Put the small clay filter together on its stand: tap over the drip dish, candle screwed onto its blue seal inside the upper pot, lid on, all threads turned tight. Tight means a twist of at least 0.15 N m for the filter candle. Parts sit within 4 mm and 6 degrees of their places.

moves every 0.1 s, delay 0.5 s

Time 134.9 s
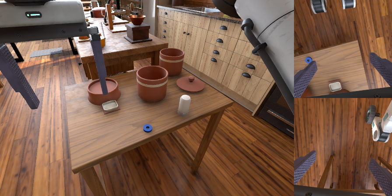C538 R599552299500600500406500466128e525496304 L455550314500600500406500466128e406496259 E480538

hold
R500498500 L500498500
R500493500e500493500 L500493500e500493500
R500487500e500486500 L500487500e500486500
R500481500e500481500 L500481500e500481500
R500477500e500479499 L500477500e501479500
R500475500e501478499 L500475500e501479500
R500478500e500480500 L500478500e500480500
R500480500e500480500 L500480500e500480500
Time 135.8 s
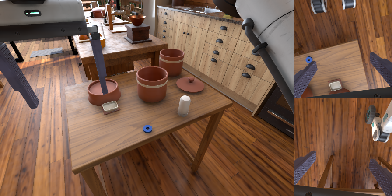C538 R599551299500600500406500466128e525497303 L455550314500600500406500466128e406497259 E480538

R500481500e500480500 L500481500e500480500
R500480500e500480500 L500480500e500480500
R500480500e500480500 L500480500e500480500
R500481500e500480500 L500481500e500480500
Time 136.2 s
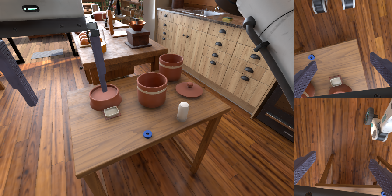C538 R599550299500600500406500466128e525497303 L455548314500600500406500466128e406497259 E480538

R500482500e500481501 L500481500e500480500
R500481500e500481501 L500481500e500480500
R500480500e500480500 L500480500e500480500
R500480500e500479500 L500480500e500480500
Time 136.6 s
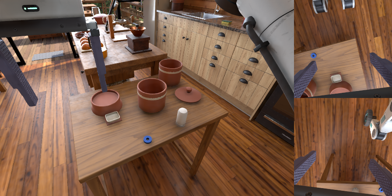C538 R599550299500600500406500466128e525497303 L455548314500600500406500466128e406497259 E480538

R500481500e500480500 L500482500e499480500
R500486500e499482501 L500486500e498482500
R500493500e499489501 L500493500e498489501
L500498500
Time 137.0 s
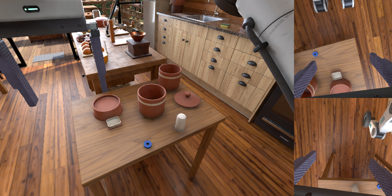C538 R599550299500600500406500466128e525497303 L455549314500600500406500466128e406497259 E480538

hold
hold
hold
hold
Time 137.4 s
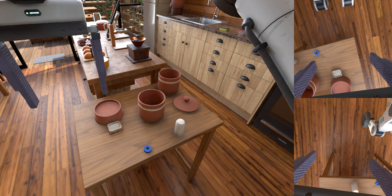C538 R599551299500600500406500466128e525497303 L455550314500600500406500466128e406497259 E480538

B500500498
B500500492
B501500483
B502500473
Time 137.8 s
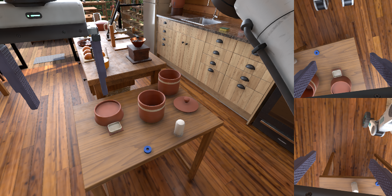C538 R599552299500600500406500466128e525497304 L455550314500600500406500466128e406497259 E480538

R501500500 L501500501 B502500464
B502500457
R501500499 B502500450
B503500442
B503500436
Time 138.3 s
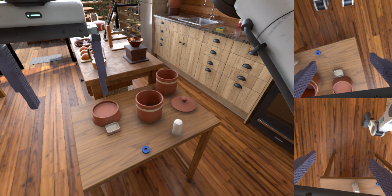C538 R599552299500600500406500466128e526496303 L455550314500600500406500466128e406496260 E480538

L501500500 B503500431
R501500499 B503499427
B504499424
B504500422
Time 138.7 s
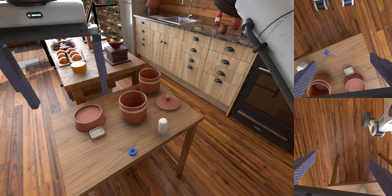C538 R599552299500600500406500466128e527496303 L455550314500600500406500466128e407497261 E480538

B504500420
B504500420
B503500421
B503500423
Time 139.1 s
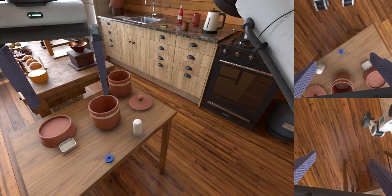C538 R600552299500600500406500466128e526496304 L455550314500600500406500466128e406497259 E480538

B504499426
B504499431
L500500501 B503500436
B502500441
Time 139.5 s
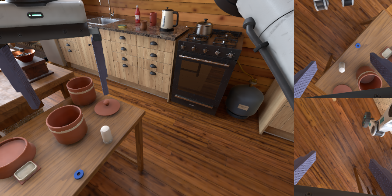C538 R600552299500600500406500466128e526496304 L455550314500600500406500466128e406496259 E480538

R499499500 B502500447
B502500455
L499500500 B502500463
B502500471
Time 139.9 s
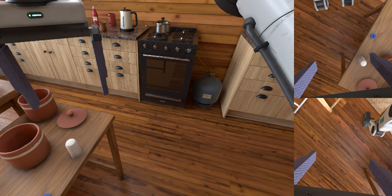C538 R600552299500600500406500466128e528496303 L455550314500600500406500466128e407496262 E480538

B501500480
R499500500 B500500489
R499500501 L499500499 B502500497
B511500501
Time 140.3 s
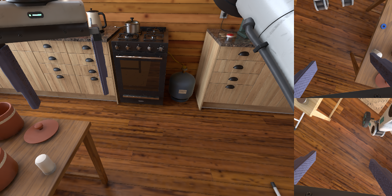C538 R599552299500600500406500466128e527496303 L455550314500600500406500466128e407496261 E480538

B523500501
B536500500
B546500500
B554500500
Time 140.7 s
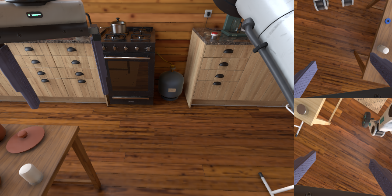C538 R599552299500600500406500466128e525496303 L455550314500600500406500466128e406496259 E480538

B560500501
B563500501
B562500500
B559500500
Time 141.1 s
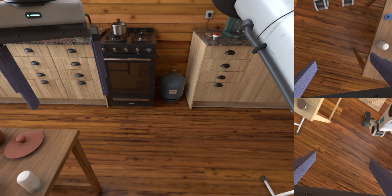C537 R599552299500600500406500466128e525497304 L455550314500600500406500466128e405497259 E480538

B554500501
B546500501
B536500500
B525500500
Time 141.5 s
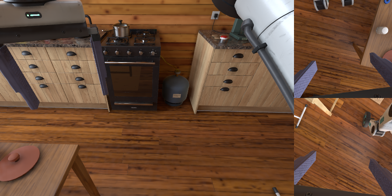C538 R599552299500600500406500466128e525496304 L455550314500600500406500466128e406496259 E480538

B513500500
B503500502
B499500508
B500500516
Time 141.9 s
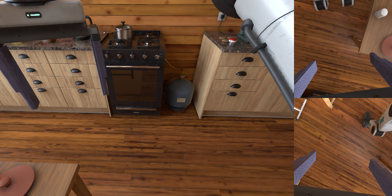C538 R599552299500600499406500466128e525496303 L455550314500600500406500466128e406496258 E480538

R499500500 B502500523
B503500530
R499500501 L499500500 B504500538
B504500545
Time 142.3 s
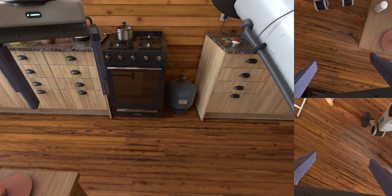C538 R599552299500600499406500466128e525497303 L455550314500600500406500466128e406496259 E480538

B504500551
B505501557
B506501562
L499500500 B506500566
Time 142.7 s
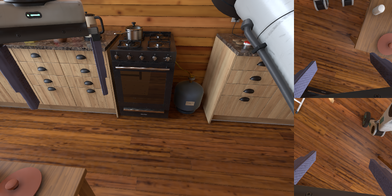C538 R599552299500600500406500466128e525496303 L455550314500600500406500466128e406496259 E480538

B505500571
R500500500 B505500575
L499500499 B506501577
B507501579
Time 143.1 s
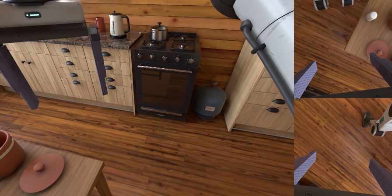C538 R599552300500600500406500466128e525497304 L455550314500600500406500466128e405497259 E480538

B507500581
B506500582
B506501582
B506501581
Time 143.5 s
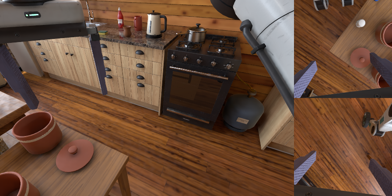C538 R599552299500600499406500466128e522497305 L454550314500600500406500466128e404497256 E480538

B507500580
B506500577
B506500574
B506501571
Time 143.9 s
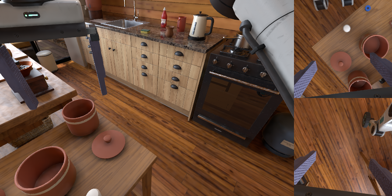C538 R599552300500600499406500466128e525497303 L454550314500600500406500466128e405497259 E480538

L500500500 B505501567
B505500562
B505500556
B504500550
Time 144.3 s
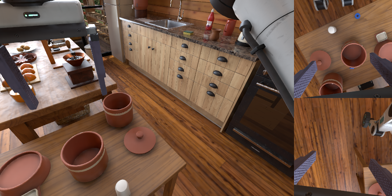C538 R599552300500600499406500466128e525497303 L454550314500600500406500466128e405497258 E480538

B503500544
B503500537
R501500499 L501500500 B502500530
B502500523
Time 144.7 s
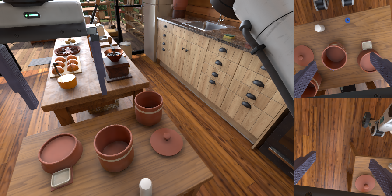C538 R599552300500600499406500466128e525497304 L454550314500600500406500466128e405497259 E480538

L501500500 B501500516
R501500499 L501500500 B501500508
hold
hold
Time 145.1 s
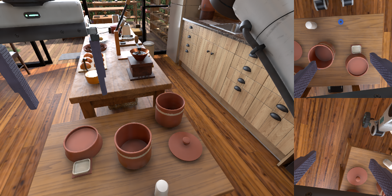C538 R599552300500600499406500466128e525497304 L454550314500600500406500466128e405497259 E480538

hold
hold
E501502
E509516
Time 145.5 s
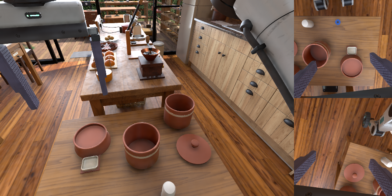C538 R599552299500600500406500466128e525497304 L455550314500600500406500466128e406497259 E480538

E519532
E523539
E517529
hold
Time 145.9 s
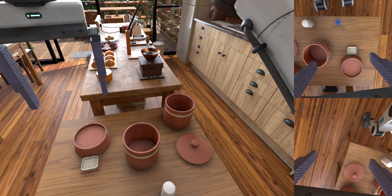C538 R599552299500600500406500466128e525497304 L455550314500600500406500466128e406497259 E480538

hold
hold
hold
hold
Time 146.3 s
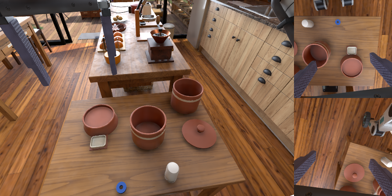C543 R603550294500600500404500472128e530495303 L460548317500600500404500472128e407495265 E483544

hold
B500500502
B500500510
B500500522
B500500527
B500500519
hold
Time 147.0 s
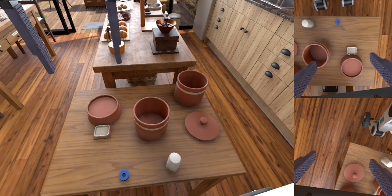C547 R605549291500600500403500475128e532494302 L462547319500600500403500475128e408494268 E485547

hold
hold
hold
hold
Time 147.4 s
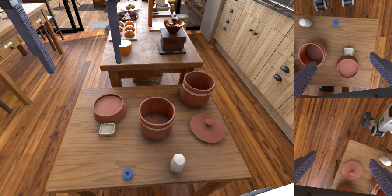C547 R605549291500600500403500475128e531494302 L462547319500600500403500475128e408494267 E485547

Re502507506
Re506519515
Re510526520
Re513528520
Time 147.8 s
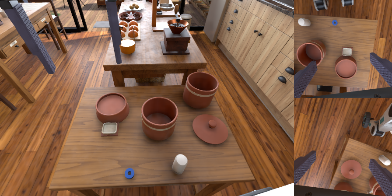C547 R605549291500600500403500475128e532494302 L462547319500600500403500475128e408494268 E485547

Re515529519
Re516528517 L500500499
R504499508501498497500 L493502493
R509496518503495493500e490499497 L485504485
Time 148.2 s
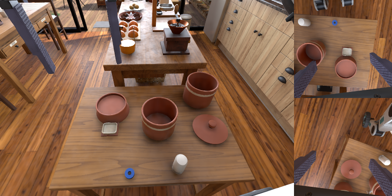C546 R605549291500600500403500475128e533497305 L462547319500600500403500475128e408494268 E485547

R513493529504491488500e477489489 L477505477
R516490539504488484500e473494489 L473506473
R517489548504484481500e474507494 L473507472
R515488553504482479500e477520499 L473507472
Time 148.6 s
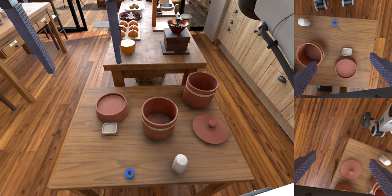C547 R605549291500600500403500475128e539510313 L462547319500600500403500475128e408494268 E485547

R510489555503481479500e478526500 L472507472
R505489555503480479500e476528498 L472507472
R499489555503480478500e480538500 L476506475
R494490555503480478500e487549503 L480504479
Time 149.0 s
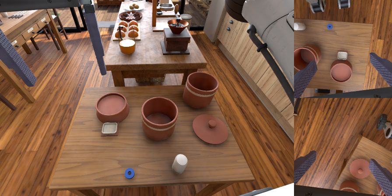C546 R610547301513599504407514465128e531509311 L455549311500600500403500475128e397495261 E485547

R488492556504481478500e490555501 L488503488
R483492555505481478500e494560498
R476492554506481479500e501562496 L500500499
R471493552506481479500e509564493
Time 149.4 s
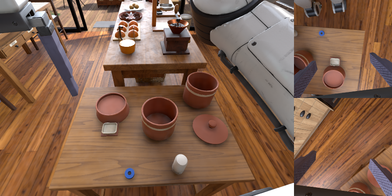C547 R615541327543589518433544441128e522519310 L441553297500600501403500475128e384498250 E485547

R467495549507481479500e514564489
R464497546507481479500e520561486
R462501544507481479500e522556483
R462503542507481479500e517548479
